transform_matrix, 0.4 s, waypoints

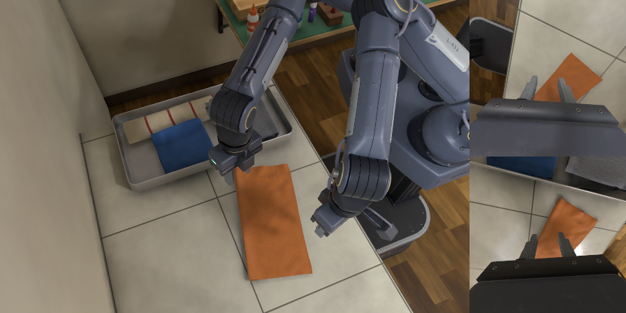R 577 56 111, -2 5 -100, -96 -29 1, 42. L 440 245 112, 3 -4 -100, 96 29 1, 42. Base. Camera 730 455 874, -18 -50 -85, -93 36 -1
right matrix: 0.289 -0.957 -0.019 0.577 -0.956 -0.289 0.046 0.056 -0.050 0.005 -0.999 0.111; gripper: 0.042
left matrix: -0.289 0.957 0.027 0.440 0.956 0.290 -0.045 0.245 -0.050 0.013 -0.999 0.112; gripper: 0.042
base: 0.000 0.000 0.000

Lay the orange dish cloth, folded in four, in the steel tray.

right matrix: 0.684 -0.724 -0.087 0.578 -0.721 -0.689 0.069 0.088 -0.110 0.015 -0.994 0.091
left matrix: -0.687 0.721 0.087 0.453 0.718 0.692 -0.067 0.197 -0.109 0.016 -0.994 0.092
